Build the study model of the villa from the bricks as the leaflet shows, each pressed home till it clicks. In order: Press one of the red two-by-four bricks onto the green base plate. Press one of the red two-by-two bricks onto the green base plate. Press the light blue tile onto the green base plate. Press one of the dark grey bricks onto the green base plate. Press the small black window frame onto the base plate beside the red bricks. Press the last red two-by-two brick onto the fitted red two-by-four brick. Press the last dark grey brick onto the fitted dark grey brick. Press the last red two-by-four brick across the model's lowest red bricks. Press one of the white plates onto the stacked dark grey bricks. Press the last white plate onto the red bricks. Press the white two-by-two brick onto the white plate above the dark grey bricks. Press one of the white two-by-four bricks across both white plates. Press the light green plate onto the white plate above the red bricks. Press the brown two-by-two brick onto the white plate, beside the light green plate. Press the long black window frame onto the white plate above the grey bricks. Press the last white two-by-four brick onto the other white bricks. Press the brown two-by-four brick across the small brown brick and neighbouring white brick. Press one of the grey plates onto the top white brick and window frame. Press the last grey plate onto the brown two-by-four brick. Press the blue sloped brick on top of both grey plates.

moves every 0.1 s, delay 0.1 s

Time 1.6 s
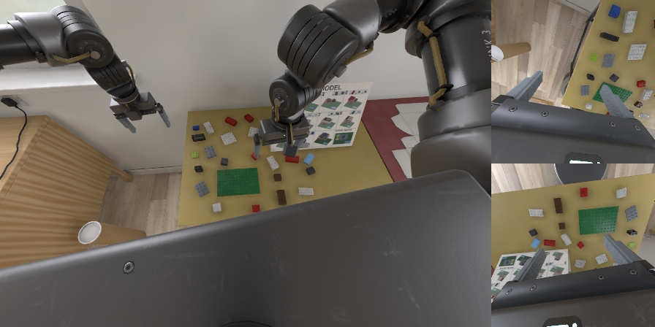C562 R525609317500600500403500478110e576525345 L417621348500600500597500522110e384531301

hold
R500502500 L500502500
R500508500e500508500 L500508500e500508500
R500516500e500516500 L500516500e500516500
R500522500e500523500 L500523500e500522500
R500527500e499527501 L500527500e500525500
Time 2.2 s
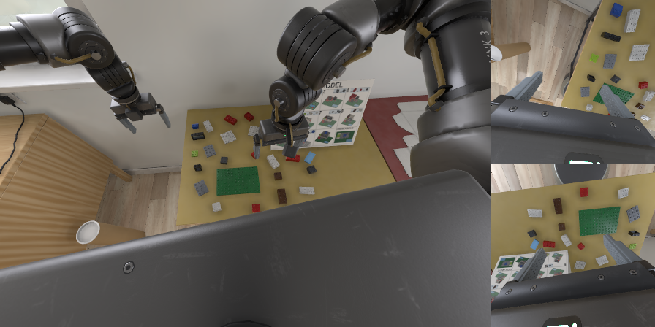C562 R525610317500600500403500478110e576525346 L417621348500600500597500522110e384531301

R500527500e499527501 L500527500e500526500
R500525500e499524501 L500524500e500524500
R500520500e500520500 L500520500e500521500
R500520499e500520500 L500520499e500520500
R500520500e500520500 L500520500e500521500
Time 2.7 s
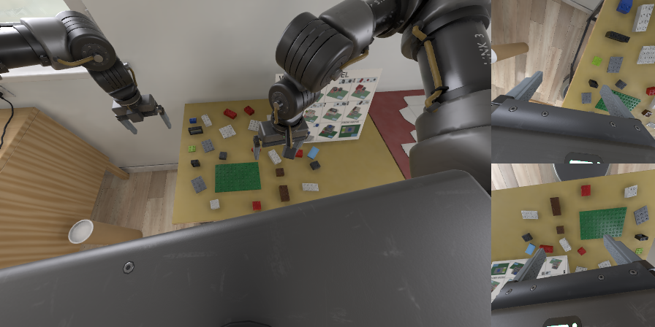C562 R525611317500600500403500478110e575526346 L417622348500600500597500522110e384532301

R500520500e500520500 L500520500e500521500
R500518500e500519500 L500518500e500519500
R500517500e501517499 L500517499e500517499
R500512499e502512498 L500511500e500514499
hold
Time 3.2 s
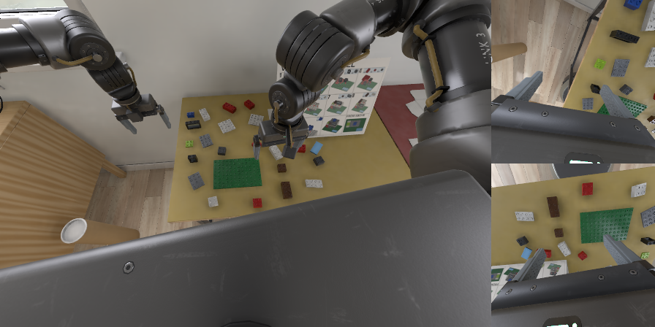C562 R525609317500600500403500478110e576525345 L417621348500600500597500522110e384531301

hold
R500499500
hold
hold
R506505506500509500460e508495498 L495493490500502500500e492491492
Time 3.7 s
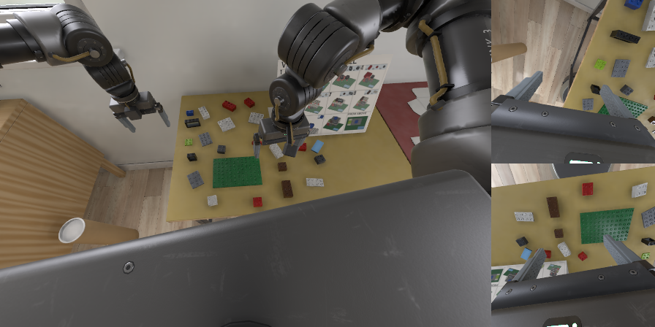C562 R525609317500600500403500478110e576524345 L417620348500600500597500522110e384531301

R513509513500518500460e516489495 L490483479500503500500e485479484
R519512518500527500460e522485492 L484474469500505500500e477474475
R522514521500532500460e525491492 L481470463500506500500e473476469
R523516523500534500469e528504495 L479469461500507500500e473473464
R523517524500534500500e529513496 L478469461499507500500e476470462
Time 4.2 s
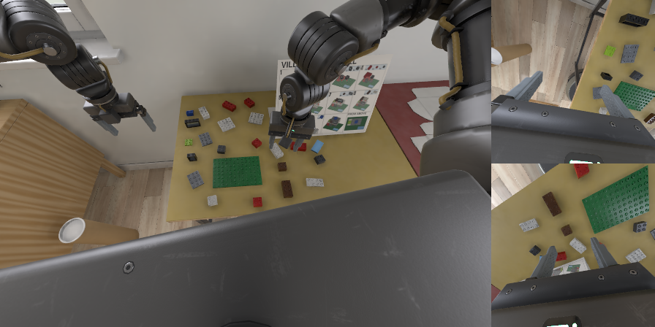C562 R534615327500600500403500524050e587521343 L409608333500600501599500514110e373519288

R523519524500534500500e527517497 L478469461499507500500e477475460
R523519523501534500500 L478470461499506500500e477480458
R522520522501535500500 L476470460499507500500e480477455
R522520521500535500500 L475470460499507500500e482480453
R522520522500534500500 L475470460499507500500e483485452
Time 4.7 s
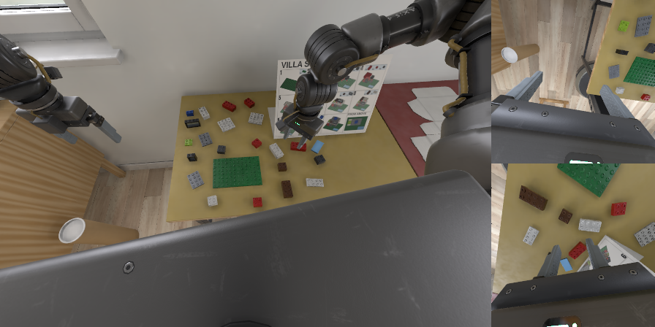C562 R545626339500600500436500577048e600530341 L397593312500600501600500501110e362507265

R522521522500534500500 L475472461499507500500e486486451
R521522522501534500500 L477474464499507500500e489488454
R520522521501534500500 L480478468499506500500
R518522517500531499500e513523496 L485483475499504500500
R514522514500528500500e509520497 L489489483499503500500
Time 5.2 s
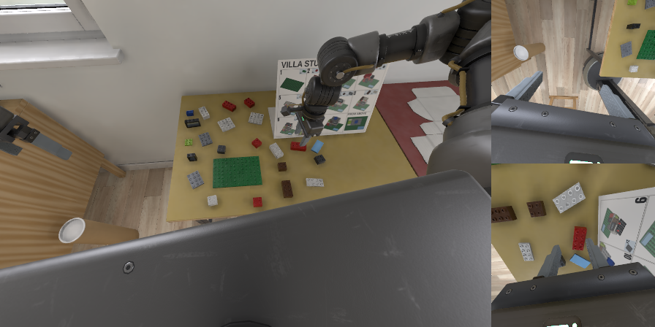C562 R556636350500600499491501600048e608540339 L387580295500600501600500491110e356504242

R508519509501521500500e504514499 L494494492
R504514505501514500500 L498498498
R501508501500507500500
hold
hold
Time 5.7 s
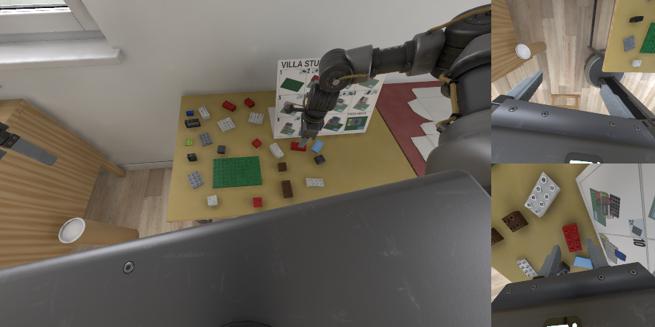C562 R558643352500600499514501599048e609544338 L386579293500600500599500489110e355504240

hold
R500500500
R501506500
R502515499501499500500
R502520499
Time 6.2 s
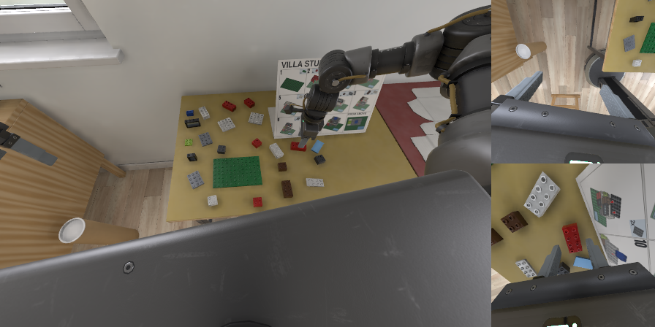C562 R558646352500600500513500599048e609546338 L386579293500600500599500489110e355504240

R501520500
R500516500
R500510499
R500504500
hold
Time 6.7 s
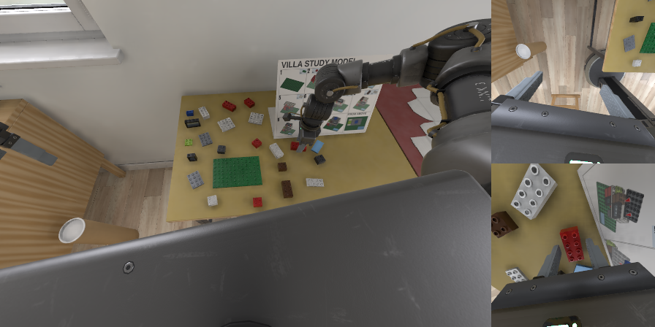C562 R558652352500600500513500599048e608551338 L386579293500600500599500489110e355504240

hold
R500500500500500500468
hold
hold
hold
hold
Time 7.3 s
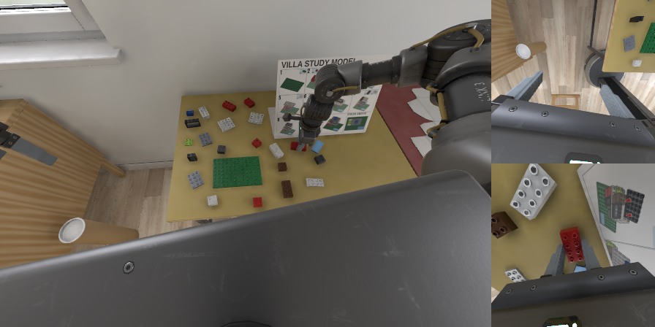C562 R558653352500600501513500599031e608551338 L386579293500600500599500489110e355504240

hold
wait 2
R497489499
R491477497499499500500
R475474494499498500500
R460479490500497499500
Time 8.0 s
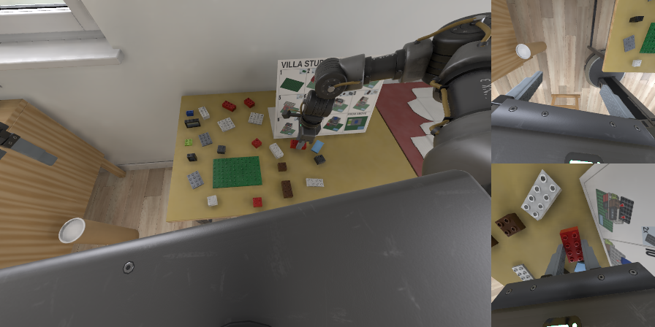C562 R554646351499600500511500599030e606547340 L385579293500600500599500489110e355504240

R450485488500496499500
R446489488500496500500e451493517
R446494486500496500500e448496515
R446496485500496500500e447498513
R447497485500496500500e447501509
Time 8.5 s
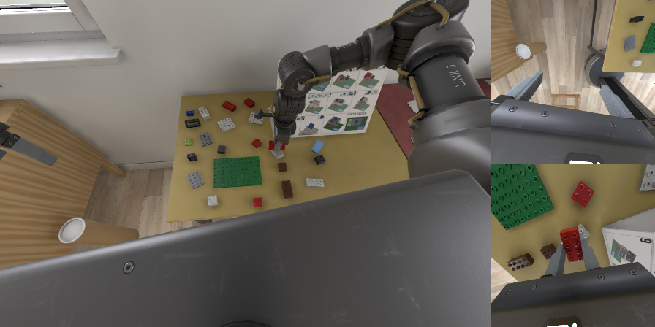C562 R527641344501600500504500600030e581545348 L386579293500600500599500489110e355504240

R446497485500496501500e446501505
R446499485500496501500e447503502
R446499485500496500500e446501500
R447502483500496500500
R447503483500496500500
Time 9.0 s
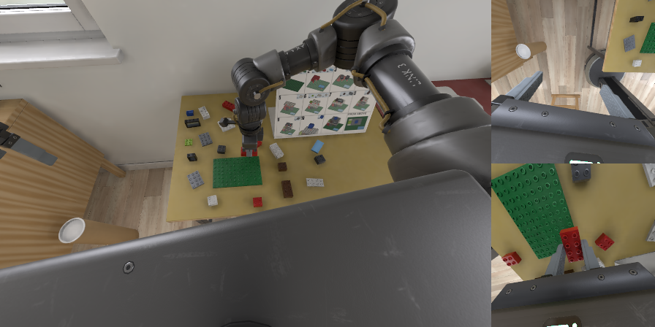C562 R500640335501600500497500600030e552545348 L386579293500600500599500489110e356504240

R451508484500496501500
R459511487500496501500
R473514491500497501500
R485514496500498500500
R495510498
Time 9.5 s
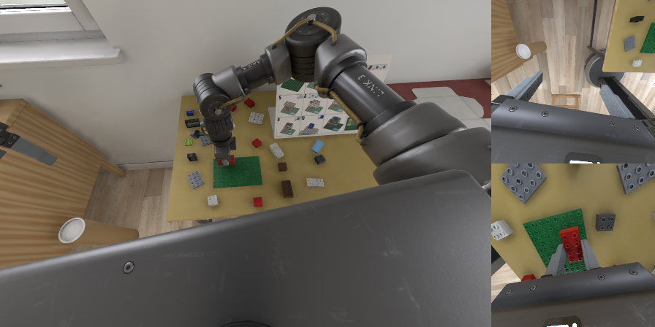C562 R482646329501600500491500600030e534551343 L386579293500600500599500489110e356504240

hold
R500500500
hold
hold
R498502500
R497504500501500501500
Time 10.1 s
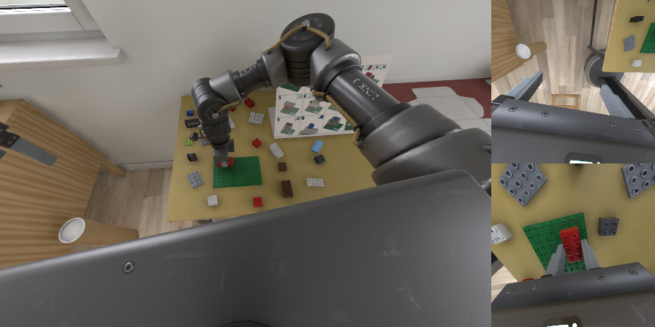C562 R481647329500600500491500600030e533552343 L386579293500600500599500489110e355504240

R498506500
R499506500
R500505500
R500504500
hold
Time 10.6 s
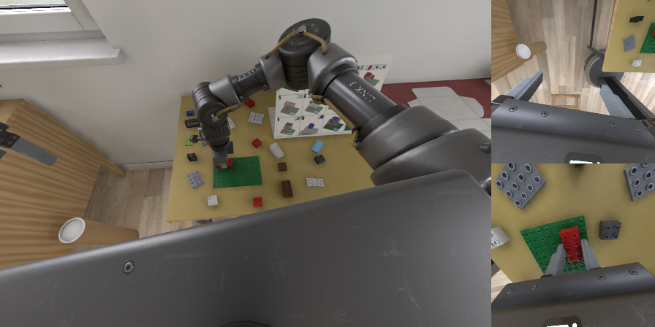C562 R480650329500600500491499600030e533554343 L386579293500600500599500489110e355504240

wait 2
R502500499
R503501499500499500500
hold
R499501500
R499501500
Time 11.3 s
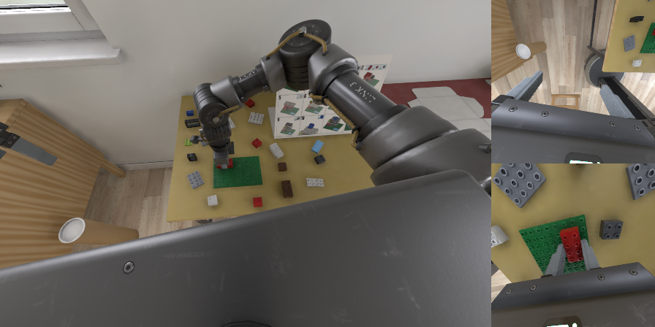C562 R481650329500600500490499600030e533554343 L386579293500600500599500489110e355504240

R500502500
R500505500
R500507500
R500510500
R500513500
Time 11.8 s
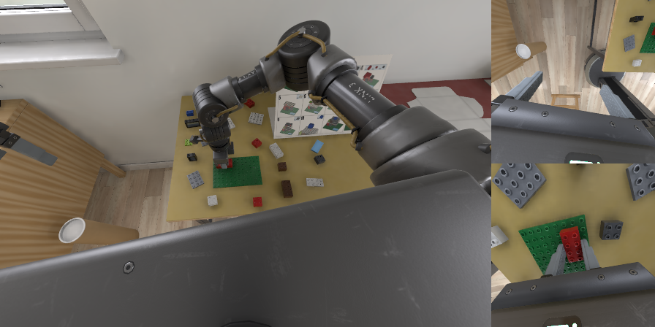C562 R480651329500600501490499600030e532555343 L386579293500600500599500489110e355504241

hold
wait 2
R501505500
R501502500499500500511
R501501500
hold
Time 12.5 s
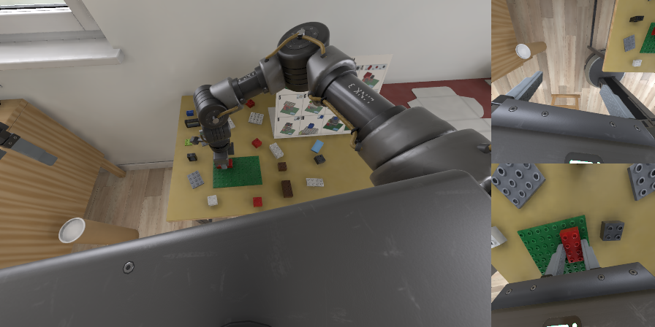C562 R480651329500600500490500600031e533555343 L386579293500600500599500489110e356504240

hold
hold
hold
hold
R500487500
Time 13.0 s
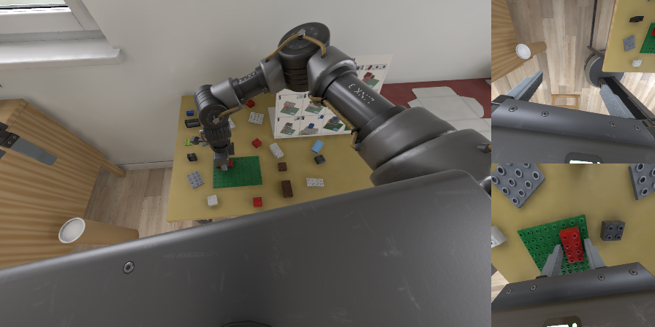C562 R481651329500600500490500600041e533555343 L386579293500600500599500489110e356504240

R502475498
R509470489
R517474478500500499506e507475503
R526481468e509479503
R531489462e509486503
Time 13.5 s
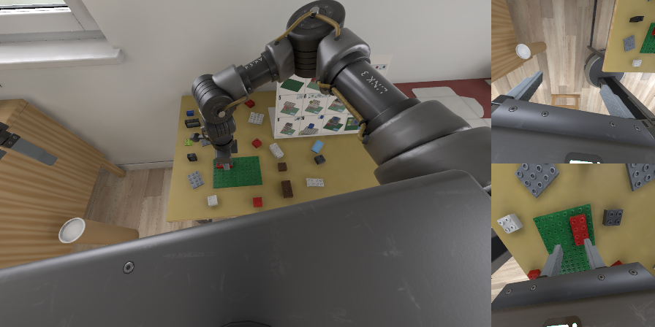C562 R487639321500600501490499600048e536545344 L386579293500600500599500489110e355504240

R535495459e505485501
R536497459e501487500
R537499459e498496499
R536501459e495506499
R532506463e490511498
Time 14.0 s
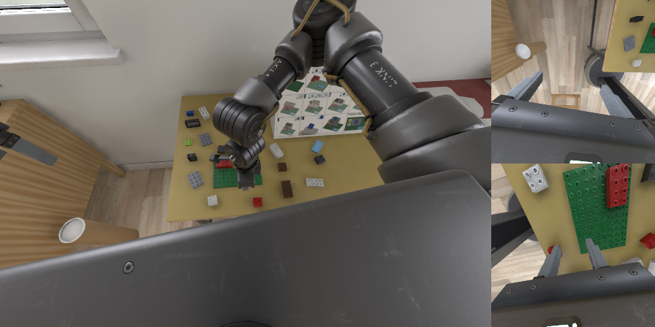C562 R505638301500600501490499600047e537542344 L386579293500600500599500489110e355504240

R527511469e485517496
R518514479e487518497
R509515488e493519498
R503509496e497509499
R501504499
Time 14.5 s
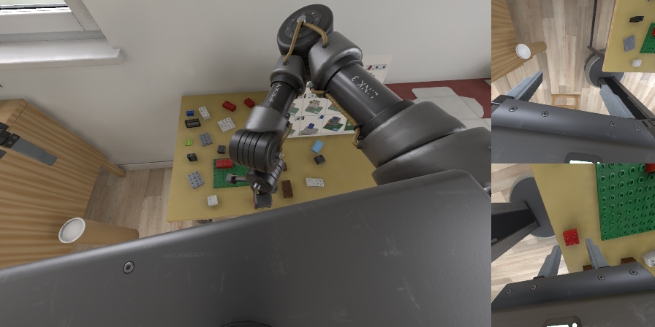C562 R514644291500600500490500600047e532550343 L386579293500600500599500489110e356504240

hold
hold
hold
R500510499500501501500
R499520498500502501500
R500523498
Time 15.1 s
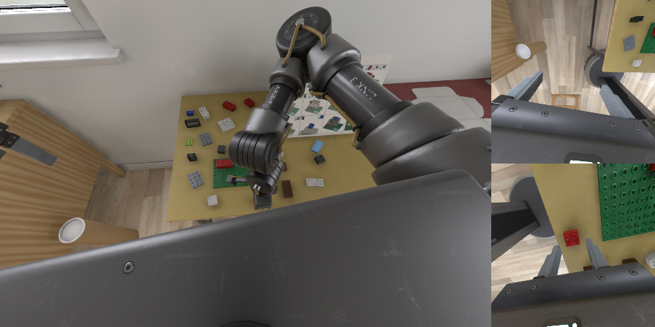C562 R514646291500600500491500600047e533554343 L386579293500600500599500489110e356504240

R500519499
R500513500
R500507500
R500503500
hold
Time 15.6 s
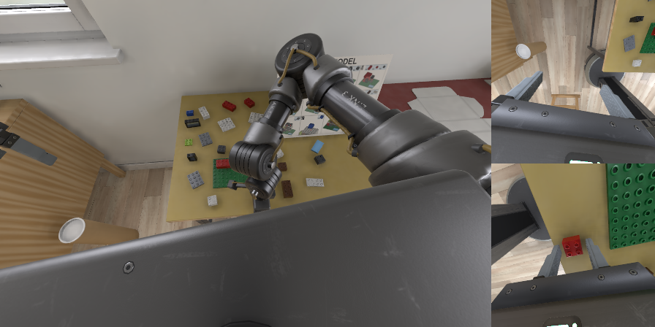C562 R513654291500600500492500600047e534560342 L386579293500600500599500489110e356504240

hold
R500500500500500500468
hold
hold
hold
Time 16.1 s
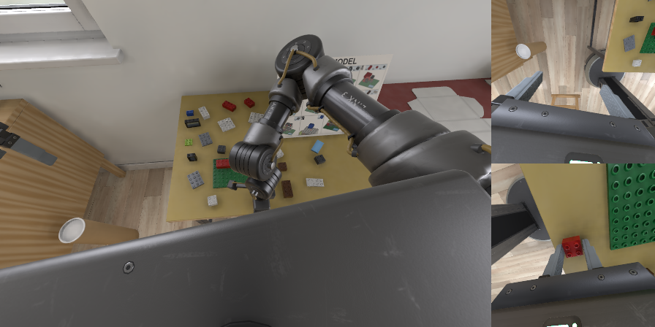C562 R513654291500600500492500600031e534560342 L386579293500600500599500489110e356504240

hold
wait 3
R500488500500506500500
R498476502499512500500
R491469508499521500500
R484469514500528499500
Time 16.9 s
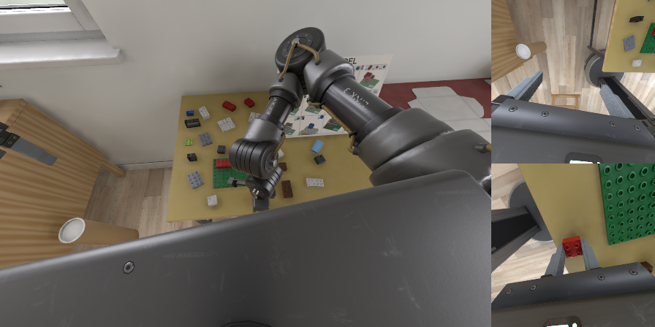C562 R513648291499600499503501600030e534552343 L386579293500600500599500489110e356504240

R478471520500532499500
R474475523500533500500
R472480525500533500500e503474499
R470485526500533500500
R468491527500533500500
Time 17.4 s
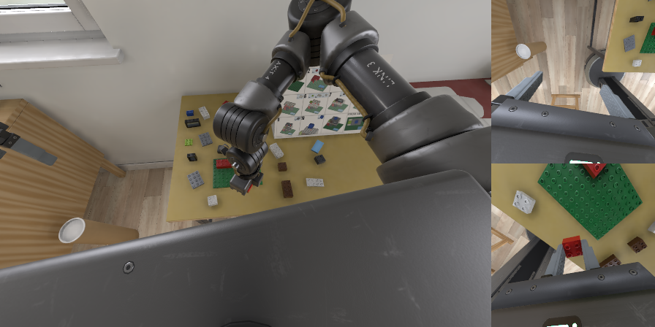C562 R500635302500600500558500582030e535537343 L386579293500600500599500489110e355504240

R467498528500533500500
R466505528501533500500
R467512527501532500500
R472517523500530500500
R478520519501526501500
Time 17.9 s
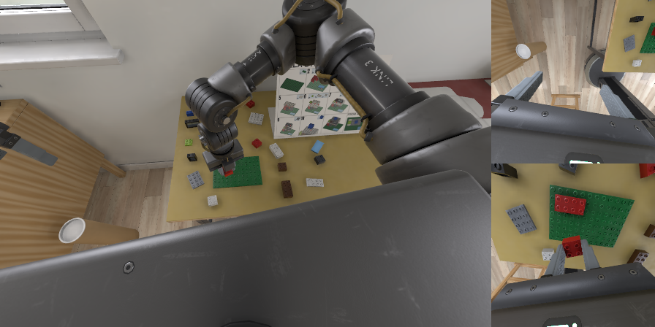C562 R483637316501600499593500536030e530542342 L386579293500600500599500489110e355504240

R487519511501520501500
R493516505501513501500
R498509502500507500500
R500504500500502500500
hold
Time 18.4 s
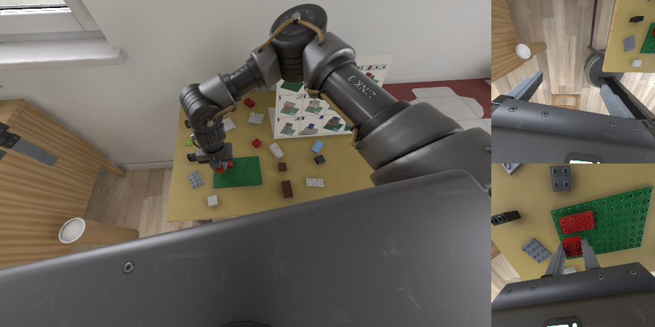C562 R477644320500600499600500509030e528548341 L386579293500600500599500489110e355504240

hold
hold
R500502499
R499505499501500500500
R499512499
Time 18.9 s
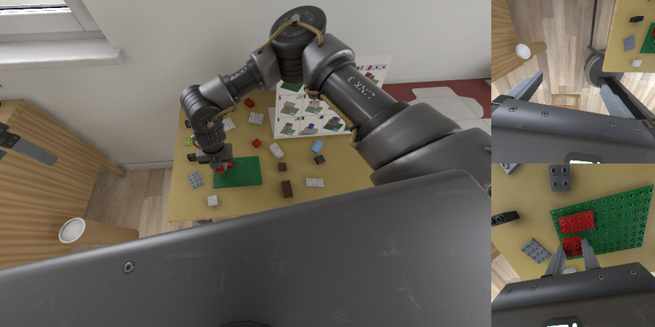C562 R477645320500600500599500510030e527549341 L386579293500600500599500489110e355504240

R500517500
R501516500
R500509500
R500504501
R500502502
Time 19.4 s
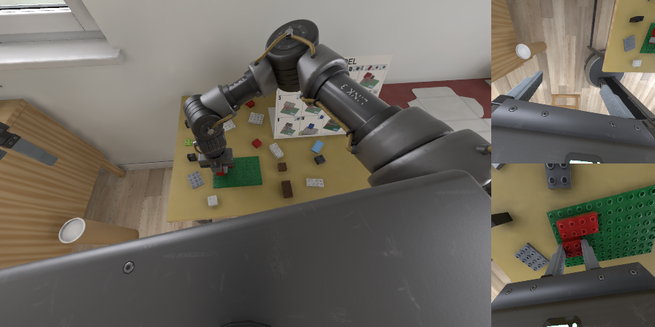C562 R477651320500600501600500510030e527553340 L386579293500600500599500489110e355504240

R500502502
hold
R500501500
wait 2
R500501500
R500502500500501500500
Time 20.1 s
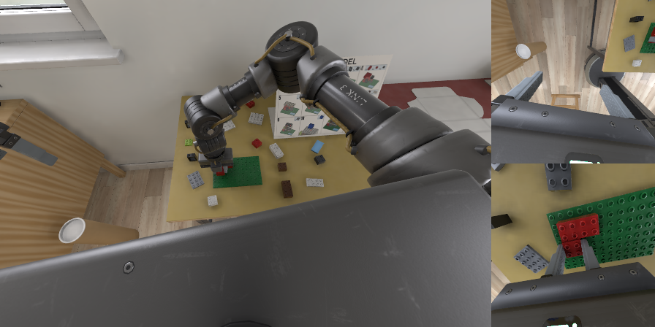C562 R477652321500600501599500510030e527554340 L386579293500600500599500489110e355504240

R500504500
R500506500
R500508500e498502499
R500508500
R500507500
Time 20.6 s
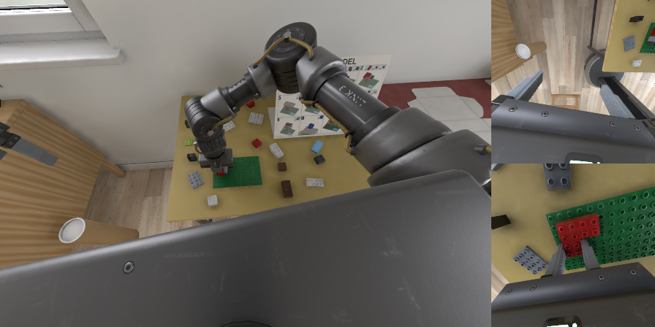C562 R477653321500600501600500509030e526554340 L386579293500600500599500489110e355504240

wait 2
R500504500
R501501500500500500511
hold
R501500500
hold
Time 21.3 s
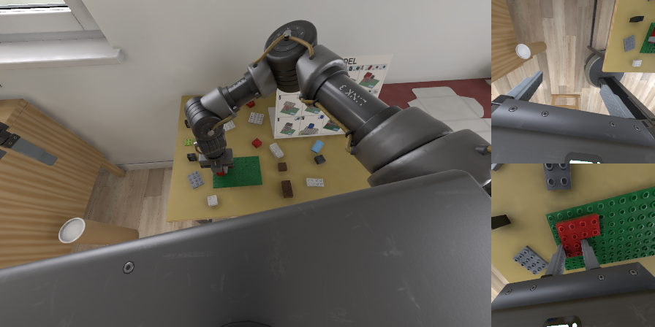C562 R477653321500600501600500509041e526553340 L386579293500600500599500489110e356504240

hold
hold
R500487500499500500500
R502475500499501500500
R512470503499503500500
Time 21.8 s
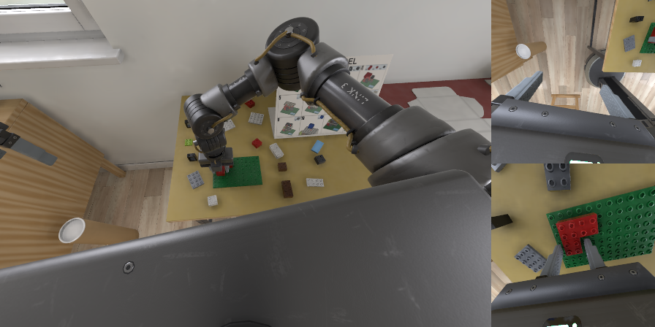C562 R478648321500600500600500509041e527550341 L386579293500600500599500489110e356504240

R524474506499506500506
R538482511500508500500
R547489514500509500500
R551494515500510500500
R553496515500510499500e552492509
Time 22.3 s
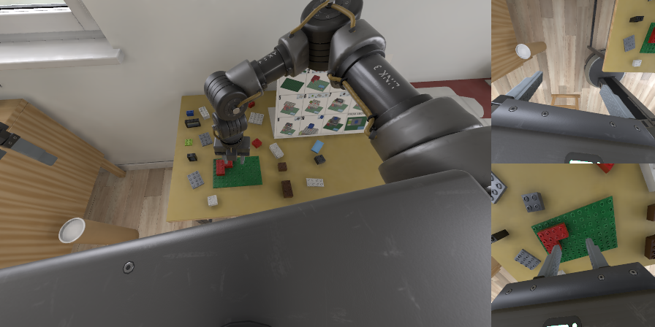C562 R497639326499600500600501495047e548544347 L386579293500600500599500489110e355504240

R552498515499510499500
R552498516500510499500
R552499516500510500500
R552499517500510500500
R552500517500509500500
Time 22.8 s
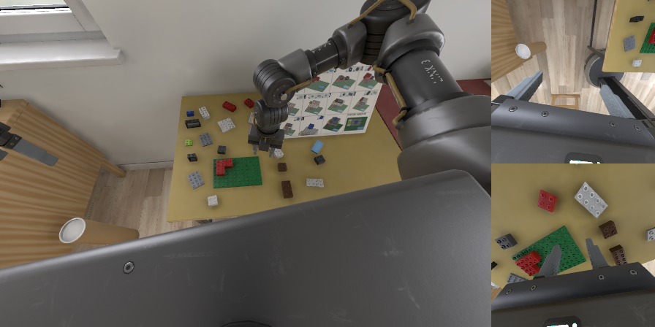C562 R523638335500600500597500477047e576542348 L386580293500600500599499489110e355505240

R552500517500509499500e553497489
R551500516500510499500e551496486
R551500516500510500500e549495483
R552500516500510500500e549497480
R553501516500510500500
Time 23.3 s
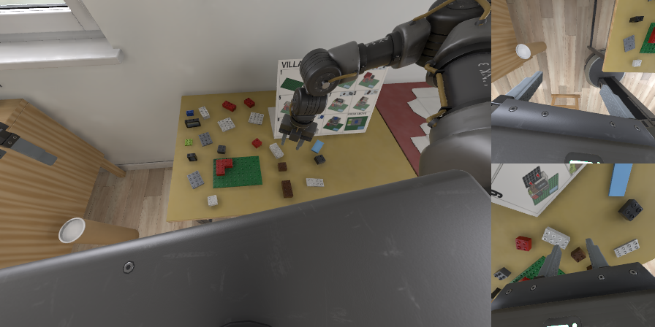C562 R550638344500600500592500460047e604541341 L386579293500600500599500489110e355504240

R552503515500510500500
R551503515500510499500
R547506513500509499500
R541509512500508500500
R528512508500506500500
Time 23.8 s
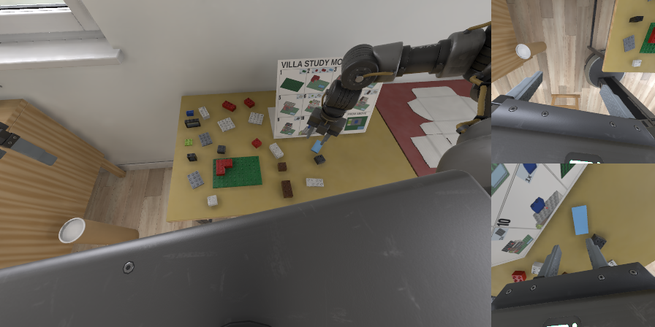C562 R575641352500600499584500446047e623543329 L386579293500600500599500489110e355504240

R515512504500504499500
R506508502
hold
R500500500501500500500
hold
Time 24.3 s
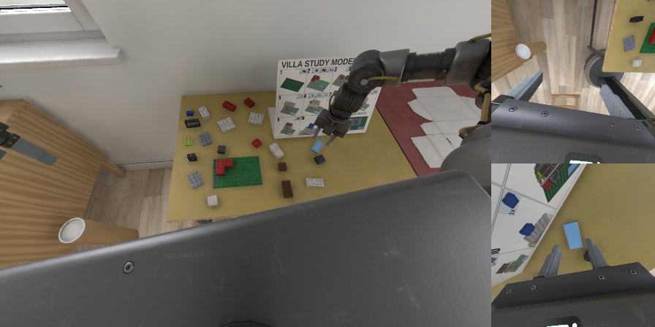C562 R579644353500600499582499443047e625545328 L386579293500600500599500489110e356504240

hold
R500511500
R500522500500500501500e497509503
R501526499
R501522500
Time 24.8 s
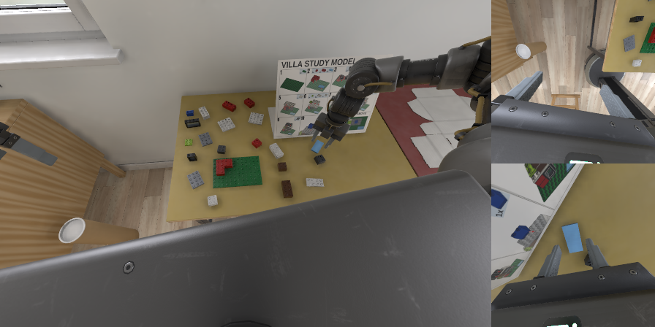C562 R579651353500600500582500443047e624548328 L386579293500600500599500489110e355504240

R501515499
R500508500
hold
hold
hold
